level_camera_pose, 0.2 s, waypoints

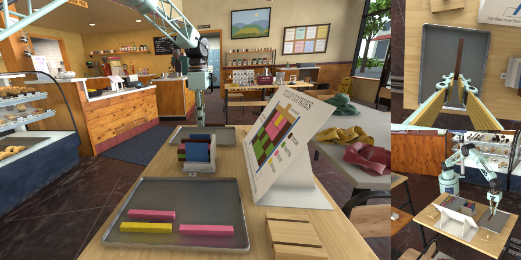R 14 278 913, 1 100 1, -19 2 -98, 12. Base. Camera 367, -2 33 94, 100 5 0
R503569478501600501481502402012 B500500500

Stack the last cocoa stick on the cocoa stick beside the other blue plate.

R498565466500600500482500402010
